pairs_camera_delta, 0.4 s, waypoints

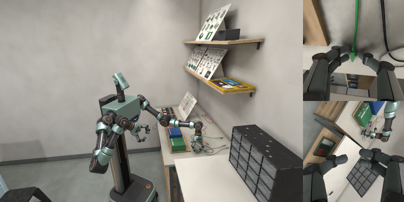R -32 247 1120, 66 52 54, 40 -85 33, 21, tips 0 -20 130, 12 19 131, -12 18 130. L 417 452 1433, -1 99 13, 100 1 -1, 17, tips 0 17 145, 12 -17 146, -12 -17 146. Base. Camera 1800, -8 -93 -35

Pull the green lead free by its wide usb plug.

R: position x=+0 y=+0 z=+0 grip=-1 thumb thumb_x=+0 thumb_y=+0 thumb_z=+0 index index_x=+0 index_y=+0 index_z=+0 middle middle_x=+0 middle_y=+1 middle_z=+0 | L: position x=-1 y=+1 z=+1 rotation rx=+0.0 ry=-0.5 rz=-0.2 grip=-8 thumb thumb_x=+0 thumb_y=-4 thumb_z=+0 index index_x=+0 index_y=+4 index_z=+0 middle middle_x=+0 middle_y=+4 middle_z=+0 | base forward=+0 left=+0 turn_left=+0.0
